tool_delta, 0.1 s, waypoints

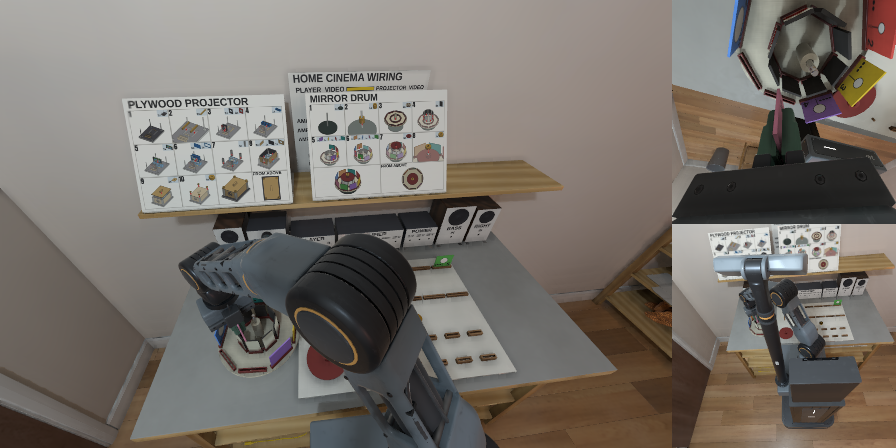R -226 544 307, 5 100 -4, 79 -2 62, 2. Base. Head -6 39. Camera 740, 0 63 78, 100 0 0

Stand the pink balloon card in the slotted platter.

R519450544501500490498 B501500500 E497501
